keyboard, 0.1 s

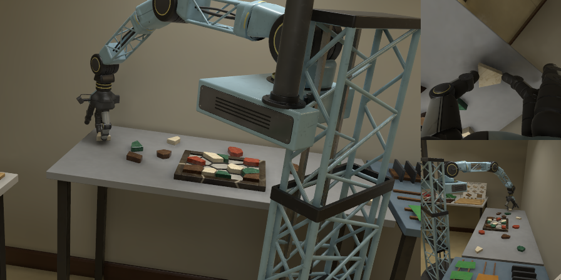R -370 640 1819, -2 100 4, -46 -5 89, 48, tips 0 -38 176, 30 113 167, 0 34 178, -30 115 165. Base. Camera 681, 3 33 94, 99 -11 0

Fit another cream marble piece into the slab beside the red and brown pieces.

> d3 r9 s1 e1 x15 index 0 -2 1 ring 0 -2 1
